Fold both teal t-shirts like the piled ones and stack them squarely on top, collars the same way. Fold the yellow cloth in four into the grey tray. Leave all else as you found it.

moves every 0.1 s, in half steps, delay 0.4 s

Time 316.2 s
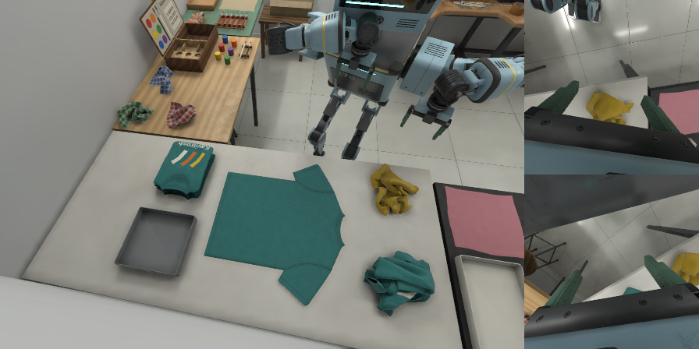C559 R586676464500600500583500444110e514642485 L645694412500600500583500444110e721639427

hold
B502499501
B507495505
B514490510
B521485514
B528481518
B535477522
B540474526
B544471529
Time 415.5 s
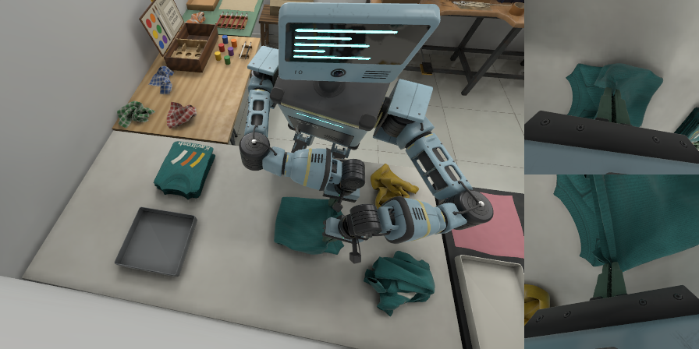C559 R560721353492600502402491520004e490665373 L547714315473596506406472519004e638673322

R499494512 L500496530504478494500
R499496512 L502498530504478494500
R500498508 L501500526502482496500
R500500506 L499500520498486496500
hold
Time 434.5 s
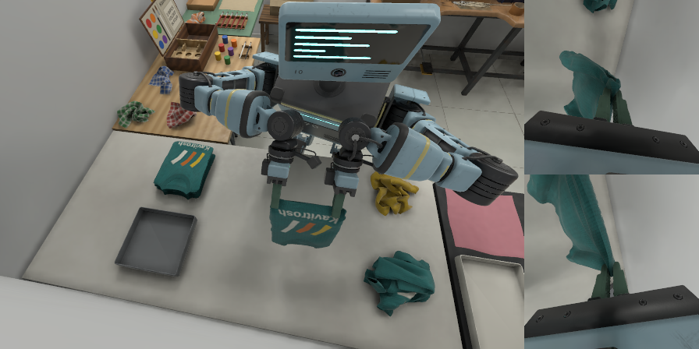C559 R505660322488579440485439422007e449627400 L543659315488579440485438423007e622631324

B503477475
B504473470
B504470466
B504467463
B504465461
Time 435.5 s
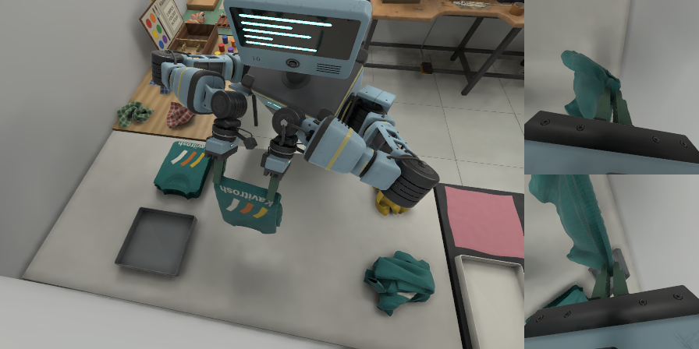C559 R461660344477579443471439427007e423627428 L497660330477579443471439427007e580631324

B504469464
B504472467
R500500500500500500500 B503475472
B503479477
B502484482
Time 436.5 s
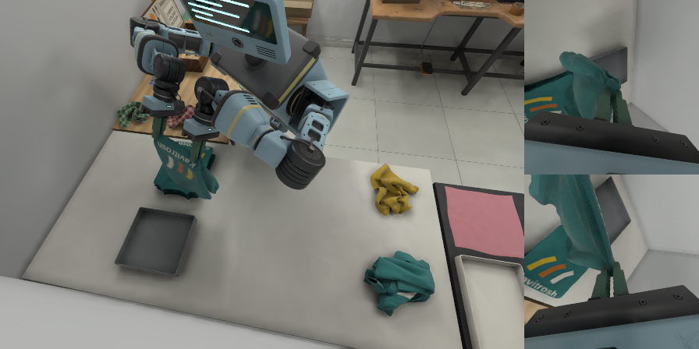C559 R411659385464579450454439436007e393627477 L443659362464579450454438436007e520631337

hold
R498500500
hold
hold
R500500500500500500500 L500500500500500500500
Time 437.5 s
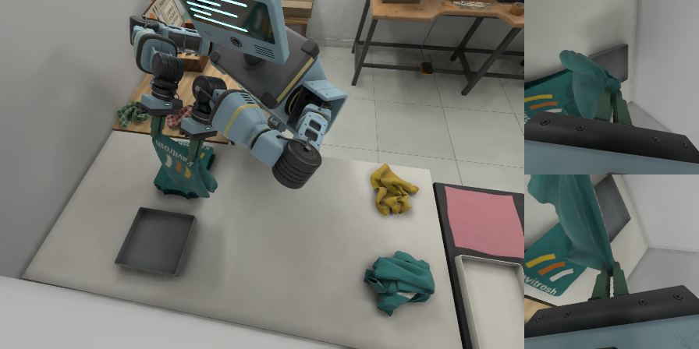C559 R411659386464579450454439436007e392627479 L442659363464579450454438436007e517631338

hold
R490500495500496500500 L494500498500496500500
R477500489500492500500 L486500497500492500500
R461500482498488500500 L476500495500488498500e479482515
R453500479498484500500 L470500496498482498500e473470524
R451500477500482500500 L470498496498480500500e467474526
R450498475500480500500 L470500498500478500500
R452500473500478500500 L470500500500478500500
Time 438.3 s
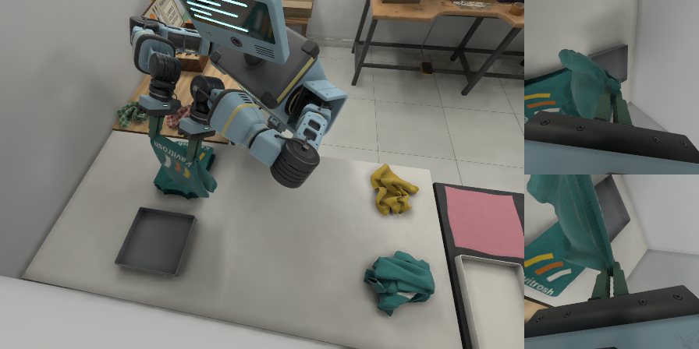C559 R409659384465579449456439434007e391628480 L440659363465579449456438434007e515631339

R452502475500476500500 L470504504500476498500
R452510473500474500500 L468512506500472498500e456486535
R452520473498472502500 L468522508500472500500e458482538
R465530478498478502500 L478530505500478500500e467494526
R479538487500488500500 L488538505500486500500e476510509
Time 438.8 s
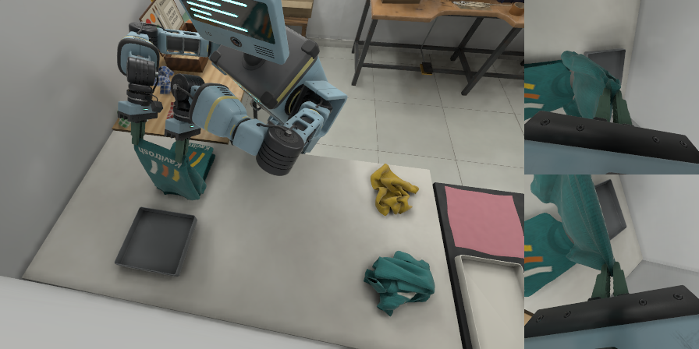C559 R397659378475579444468439428007e388633481 L432659362475579443469438428007e506626345

R490548495500494500500 L498550502e486520497
R496556502 L502558502e493524490
R499558510 L505558510
R499552516 L505554518
R502538530 L508538530e488504507
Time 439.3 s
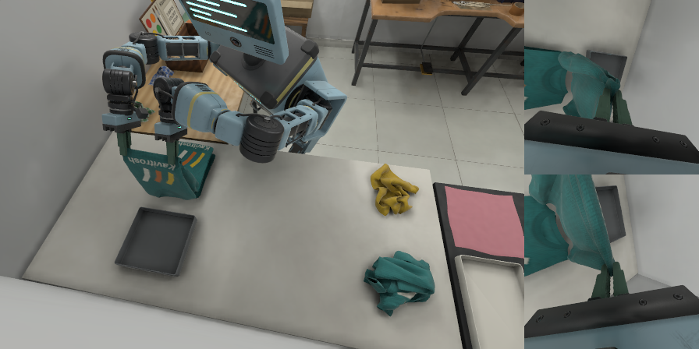C559 R387666372488579440483439423007e386641479 L425666364488579439484438423007e496625353

R504524542 L510524539e489480521
R507510546 L511510545e489480521
R506504542 L510506543e487490517
R504500534 L508504534
R501500526 L507502524
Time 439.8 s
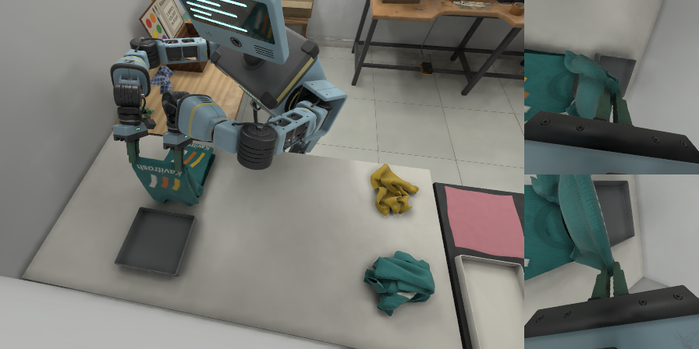C559 R388679375488579439484438423007e383648484 L425679367488578439485438423007e493629352

R501500514 L507500514
L504500506
hold
hold
R496498502
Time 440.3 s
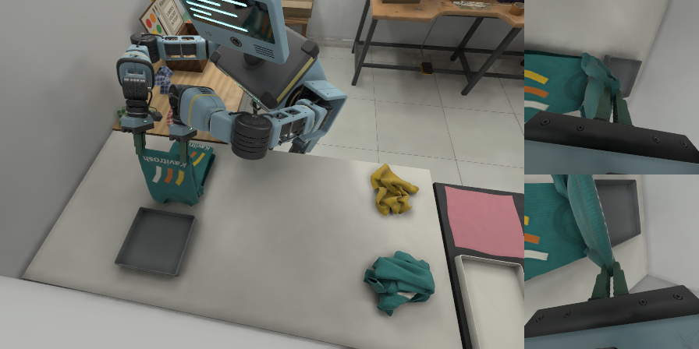C559 R390681385488579439484438423007e381649493 L427681377487578439485438423007e490626357

hold
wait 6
Le496520492
L502502502e491540484
Le487552483
Le487552485
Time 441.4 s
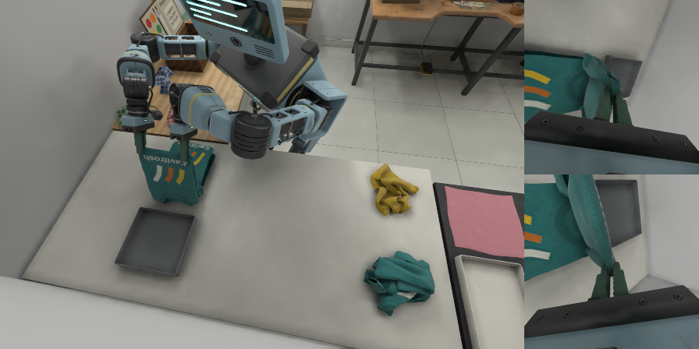C559 R390681385489579439484438423007e380649494 L428680378487578439485438423007e490626357

R498500504 L502500502e489540491
R499500514 L503500512e490520501
R499500526 L505502526e489496513
R502500538498502502500 L508502540e487474525
R503502546 L509502546498500500500e486464533
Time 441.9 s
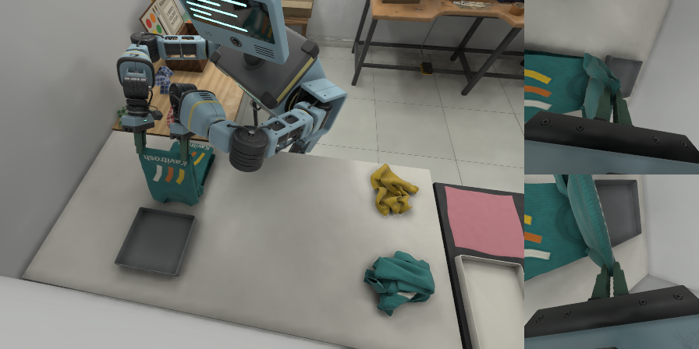C559 R390681385489579439484438423007e380649494 L428681378488579440485438423007e487636354

R503504548498500502500 L509506548e484464537
R505504548 L511508547e486464537
R507510546498500500500 L511512545500498498500e486468537
R506516544498500500500 L513516545498498498500
R504522544 L511522545
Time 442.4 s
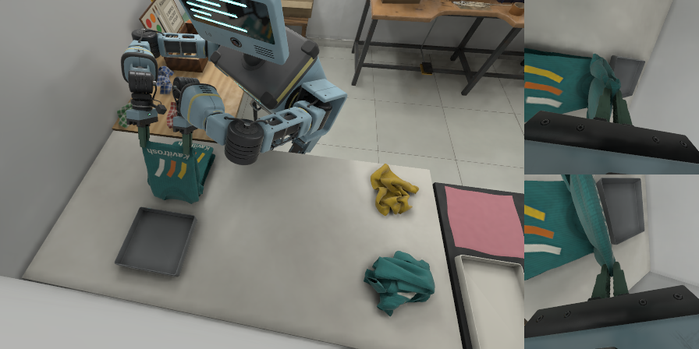C559 R391681394488578439484438423007e379649501 L429681386487578439485437424007e484634358

R504526542498500502500 L510528543
R504530540 L510532539500500500500
R506532540 L510534537
R506532538e504508538 L510534537500500498500
R504536536 L510536535
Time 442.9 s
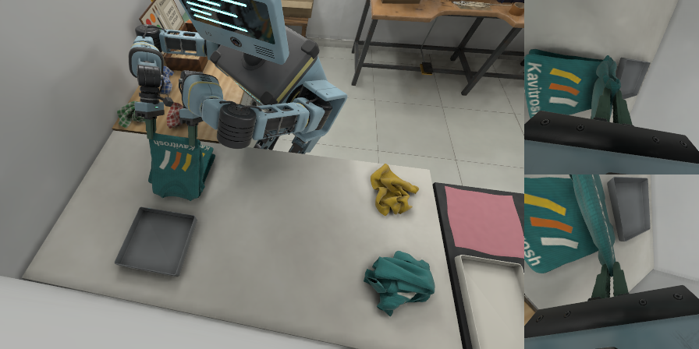C559 R393685406488577437485436425007e379652513 L431685398487577437485436425007e479628367

R504538534 L508538534
R504540532 L508542532
R502540530 L508542530
R502542528 L510542529
R504542528 L510544528e479540517
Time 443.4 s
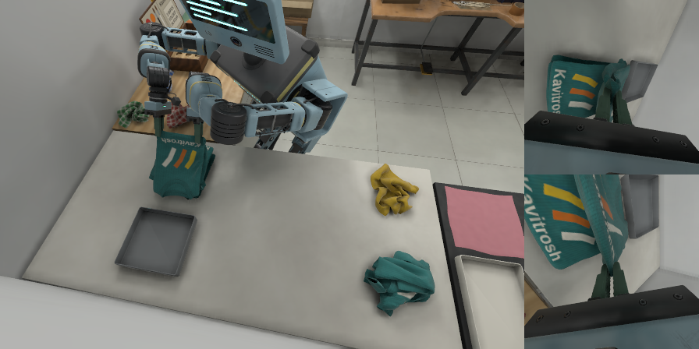C559 R395694416487576437485436425007e379656524 L433694408487576437485435425007e473632374

R501542526 L507544526e479556511
R501546522 L507546522e480562509
R501546518 L507546520e483554511
R499540514e505510510 L505544514e488546507
R499534510e502510508 L505536510e494534508
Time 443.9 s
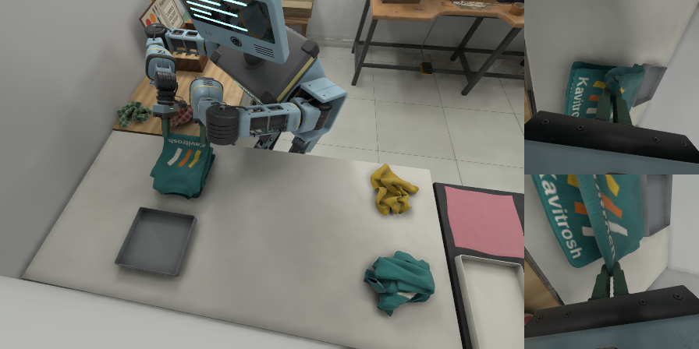C559 R397705424488576437485436425007e381662532 L435705416487576437485435425007e467640380

R498526506 L504528506
R498518504 L504520504
hold
R498504500
hold
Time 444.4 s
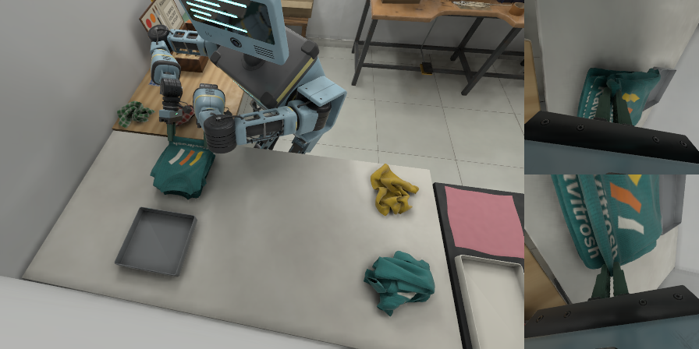C559 R398716427488576437485436425007e382666536 L435715419487576437485435425007e464653382

hold
R496498504504500500500 L502504506506500498500
R496496508508500500500 L503502510508500498500
R497496512510502499500 L503502512510500495500
R497498512510502499500 L505500514512500495500e502494498
R498498508506500500500 Le504490494
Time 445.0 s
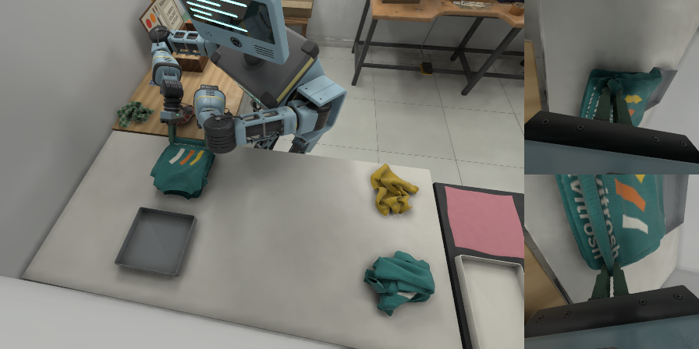C559 R398717428488576437485435425007e382667536 L435717420487576437485435425007e463654382

R498498502504500500507 L502502506506500498507
R496498500504500500500 L502502502506500498500e502492498
R498498500504500500507 L502500502506500500511e504482496
R500496500 L502496500504500500500
R502496500502500500503 L500498502504500500504
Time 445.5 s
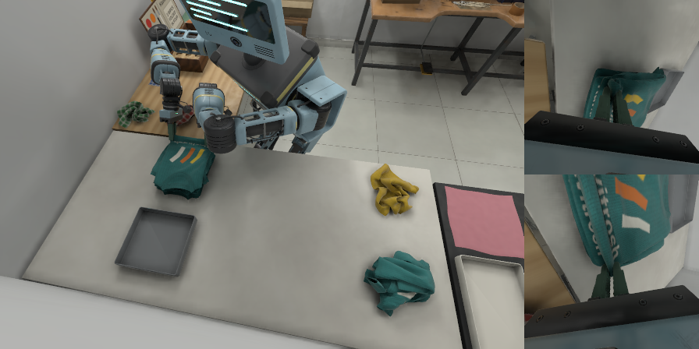C559 R398717430489581442484441421007e382665536 L435716422488580441484440421007e464653382

Le500496498
R500500500504500500500e498498498 L500500502504500498500e502486502
R501500510510500497500e498494496 L503498510508500498500e502482500
R503500520516500497500e498488496 L505498520516500497500e506486496
R506500530522500495500 L508500530524500497500
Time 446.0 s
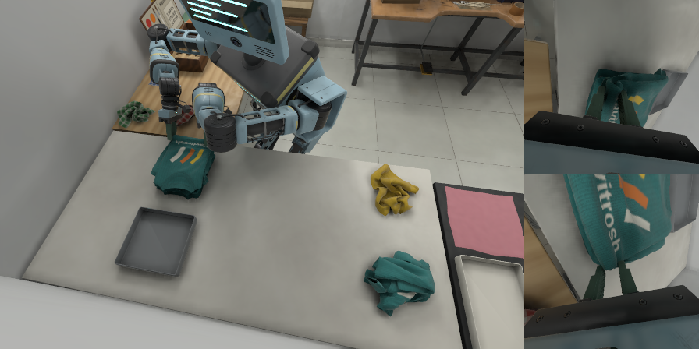C559 R397716430489582444484443419024e382665535 L436716422488582445484443419025e464650381

R506496532528500494500 L508496534528500494500
R503488524528500494500 L507488526528500494500
R503474516526500495500 L503474516524500497500
R502452508522500495500 L502454508522500497500
R502438504518500497500 L500440506520500495500
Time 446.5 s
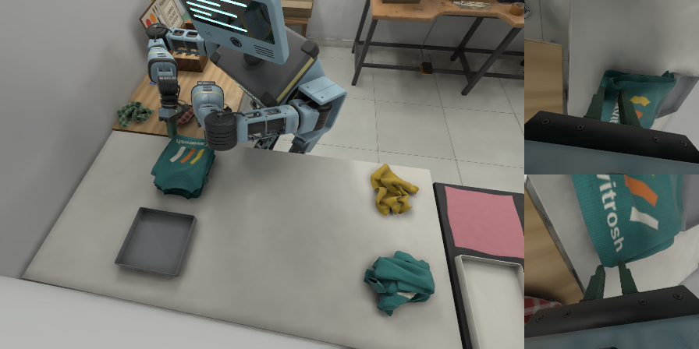C559 R398716434491588454483453413024e381662534 L437716426490588454483453413025e465648380

R502440502514500497500 L500440500516500497500
R500452498508500498500 L498450494514500497500
R496458492506500498500e501472482 L497458486514500497500
R493460488506500500504 L495462480514500497504
R493460484504500500500 L494462470512500497500e524490469
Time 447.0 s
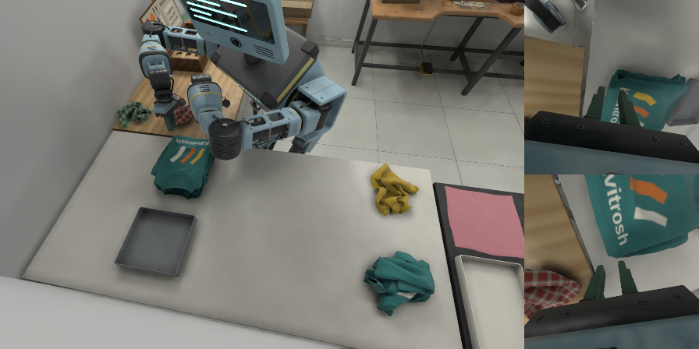C559 R398706438495596474481474405024e380655527 L438707430495597475481474405025e469648372

R491462480502500500504 L492462462512500497506e528488466
R487466477504500500500 L492464456512500497500
R484468473504500500503 L489468451510500497504
R484468467 L489470443510500499500
R482474467502500500504 L488474439508500500503
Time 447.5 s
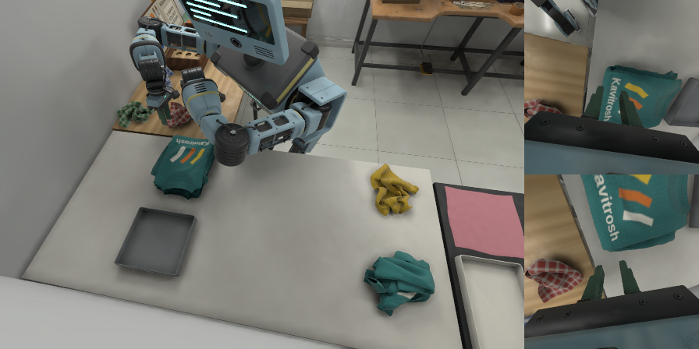C559 R397694436496598480481480404028e380648522 L437695426497599488480487403029e475645364

R482480467 L486480439506500500500
R484484469 L487484445504500498500
R487490475 L491490454
R489492483 L494494468502500500500
R495496490 L497498484
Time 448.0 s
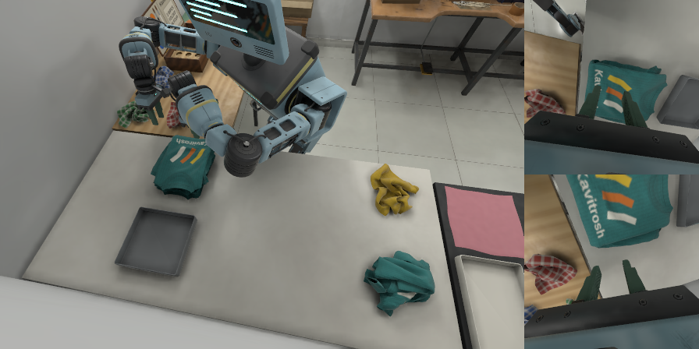C559 R393686428496598483481482403039e380644513 L434686412499600497480497402038e483645354

L498498494500498500503
hold
L500500502
hold
hold
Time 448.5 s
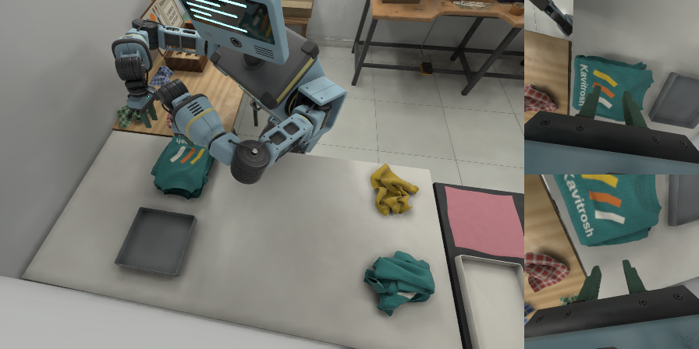C559 R390683422496599483481483403039e380643507 L432683401500600501480501402038e487646350

hold
B500501501
B500504504
B499508509
B498512515
B498515520
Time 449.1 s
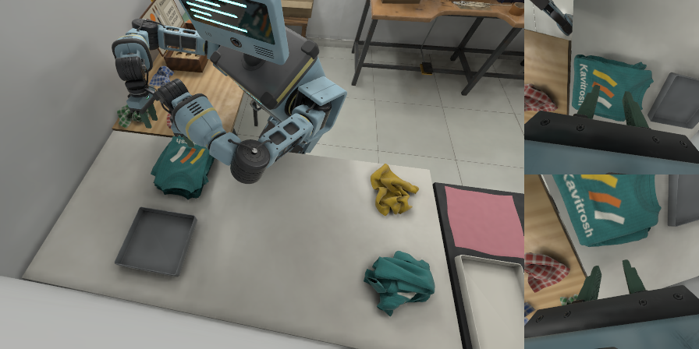C559 R390683422496598483481483403039e380643507 L432683401500600500481500402041e487646350

B498519524
B497522527
B497526531
B496528536
B495531539
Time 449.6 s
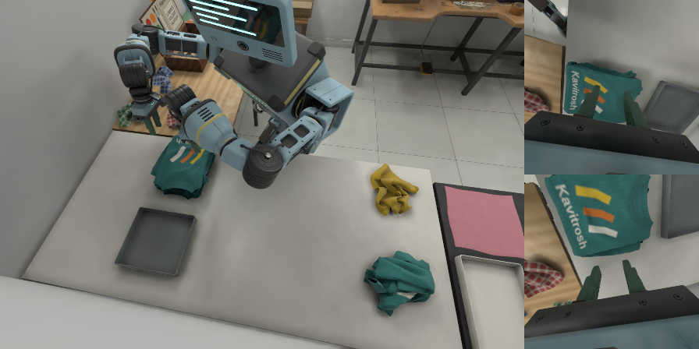C559 R397683412497598483486483403039e382643498 L440683393500600500486500401041e496646346

B495533541
B495535543
B495536546
B495537547
B494538548
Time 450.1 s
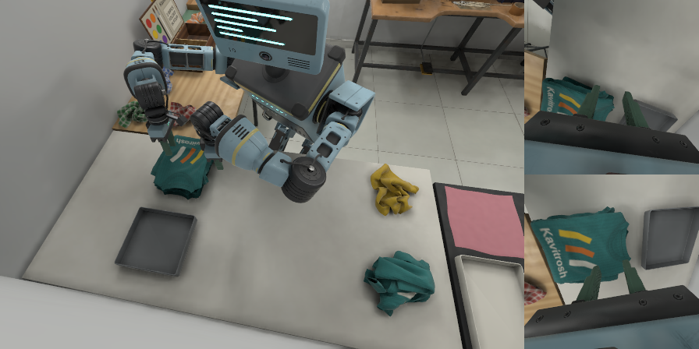C559 R417683387499598483499483402039e391643472 L462683374500600500499500400041e523646335

B494539548
B494538548
B495537547
B495536545
B495535544
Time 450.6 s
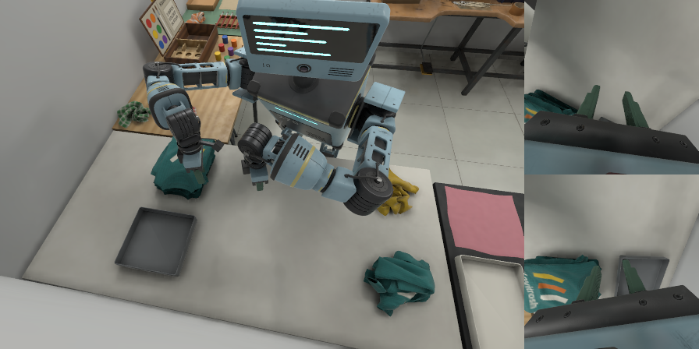C559 R449683358502599483516483403039e408643438 L495683353500600500516500401041e562646325

B495534542
B496531539
B496529535
B496526532
B497522528
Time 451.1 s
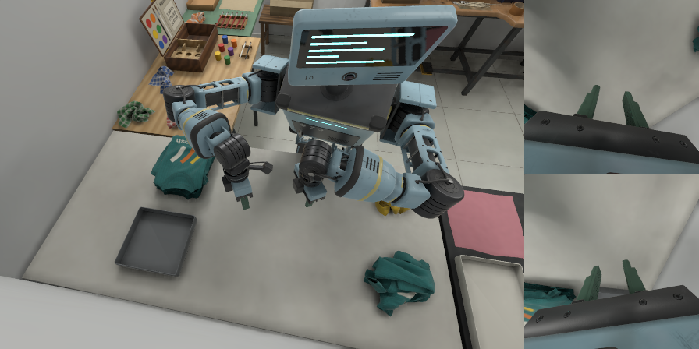C559 R485683336505599484532483407039e431643406 L532683338500600500533500406041e602646323

B498519524
B498516520
B499512515
B499508510
B499504505
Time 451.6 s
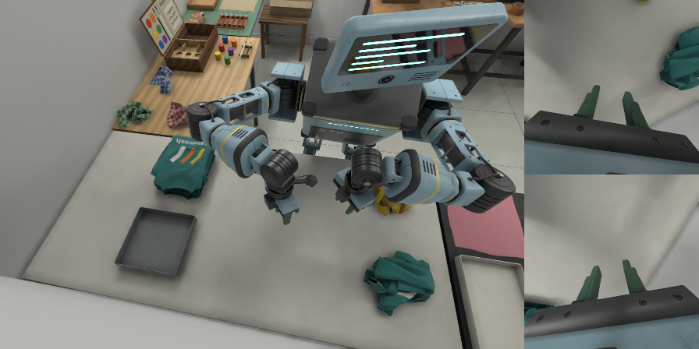C559 R513683324507599484544483412039e452643386 L559683332500600500544500410041e632646325

hold
hold
hold
hold
hold
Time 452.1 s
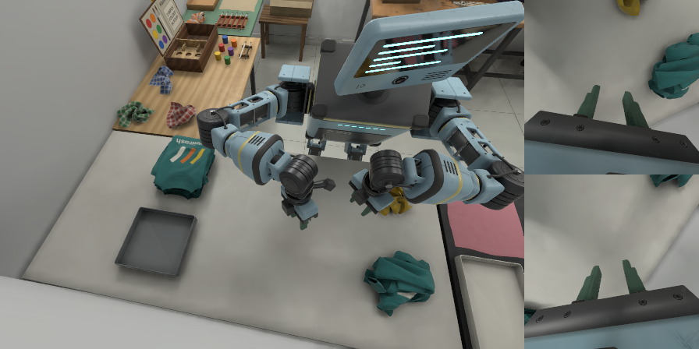C559 R523683320508598485547483414039e461643379 L569683331500600500548500412041e644646327

hold
R500500500500502500503 L502500500
R504502498502506498500 L518500495e520488503
R512506495502512494500 L536502492e538478506
R520510491504520492500 L557502487e560486507
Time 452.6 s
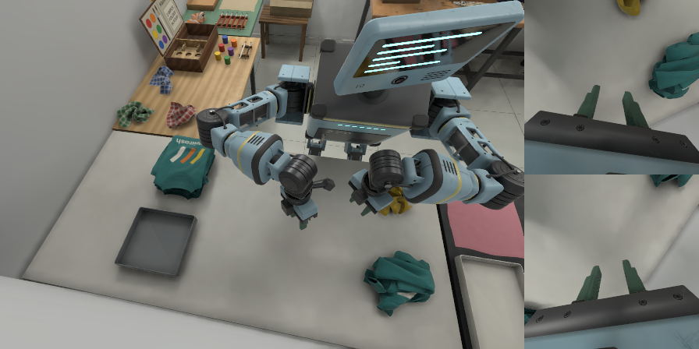C559 R523683321508598485547483414039e461643379 L568683331500600500548500412041e644646327

R523512489505526490500 L571504482
R525516489505528488500 L575506480
R525516489505530488500 L573508480500500500503
R525516489505530488500 L571508482
R527518486505528488503 L571510482
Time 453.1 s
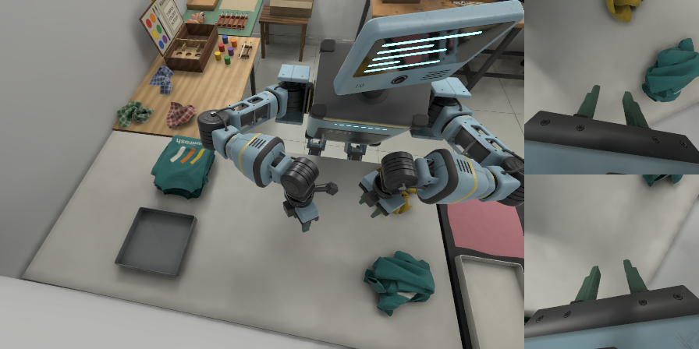C559 R526685319511598486536483408042e462643378 L577684329500600500548500412041e652643328

R529520486505528488500 L567510482
R529520486505528488500 L563512480
R529520486505530488500 L561512481e555506523
R529522486505530488500 L559512483e551508523
R531522486505528488500 L557512483e549512523
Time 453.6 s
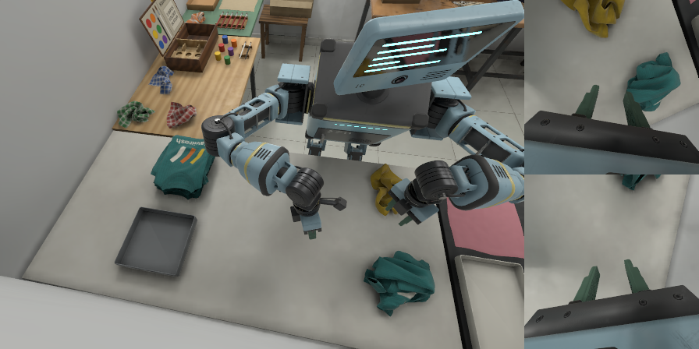C559 R533689316518597487508485401045e465646374 L597686323500600500548500412044e671648331

R533524484505528488500 L555516483
R533524484505528488500 L553518481500500500500
R535526484507528486500 L551522481
R535526484507528486500 L549522481
R535528484507528488500 L547524483
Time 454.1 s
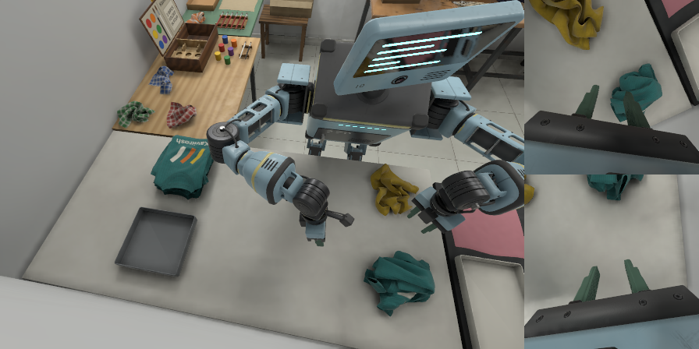C559 R541695312526596486479491403045e468649370 L613689318500600500548500412044e685651337

R537530484507528488500e521512483 L545526483
R537530484507526486500e519512485 L543528482
R535526484507524488500 L539526484
R529524484505522490500 L531520486
R524522491506516492500 L522518491
